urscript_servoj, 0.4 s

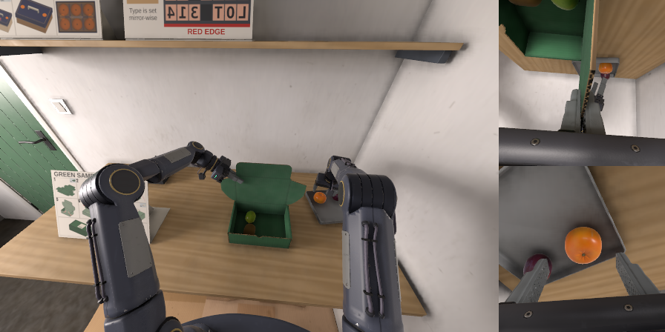R joints -11 55 -36 60 10 50 -1, 671 -303 949, 28 -7 -96, 24 97 0, 81. L joints 13 44 17 67 24 72 -98, 581 103 1071, 0 -82 -57, 100 0 0, 3. Torso joints 524. Base. Camera 53 15 1557, 79 8 -61, 10 -100 0
servoj([-0.1878, 0.9557, -0.6297, 1.0496, 0.1778, 0.8767, -0.0175]) # right
rq_move(67) # right
servoj([0.2279, 0.7696, 0.3025, 1.1700, 0.4166, 1.2556, -1.7120]) # left
rq_move(249) # left
set_torso([0.524])
set_base([0.000, 0.000, 0.0000])

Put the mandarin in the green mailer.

servoj([-0.1460, 1.0214, -0.6088, 1.0075, 0.1894, 0.8454, -0.0209]) # right
servoj([0.2286, 0.7713, 0.3028, 1.1686, 0.4167, 1.2573, -1.7128]) # left
rq_move(245) # left
set_base([0.000, 0.000, 0.0002])
